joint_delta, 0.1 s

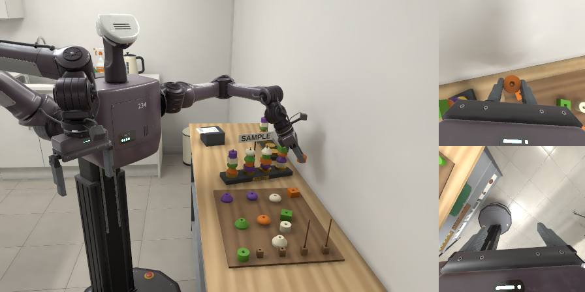R joints 9 137 19 129 -74 53 141, 331 -293 318, 0 0 -100, 0 -100 0, 110. L joints 72 88 -67 104 -69 -23 -51, 517 515 164, 51 27 -82, 48 -88 0, 36. Torso joints 728. Base. Camera 993 -640 702, -57 73 -38, 78 62 3

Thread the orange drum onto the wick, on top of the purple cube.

R499500500500500500500500 L501566513500498536480490 B500500500
